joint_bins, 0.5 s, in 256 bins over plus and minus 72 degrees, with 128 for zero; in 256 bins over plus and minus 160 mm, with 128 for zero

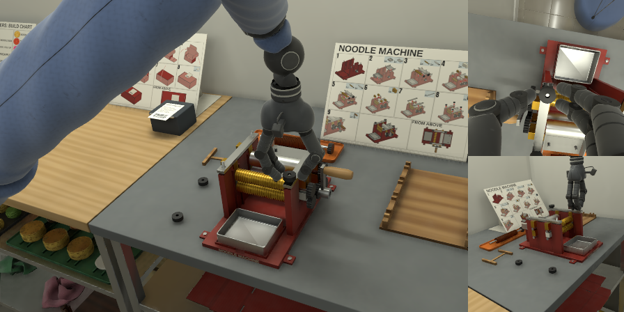R joints 25 130 -47 117 -59 24 37, 338 -792 187, 0 0 -100, 46 89 0, 32, tips 0 -28 176, 15 27 178, -15 27 178. Torso joints 660. Base. Camera -506 -666 760, 85 -1 -52, -7 -99 -11

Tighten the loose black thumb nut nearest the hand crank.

119 133 127 128 139 130 40 39 128 131 128 128 124 128 128 123 127 128 128 128 128
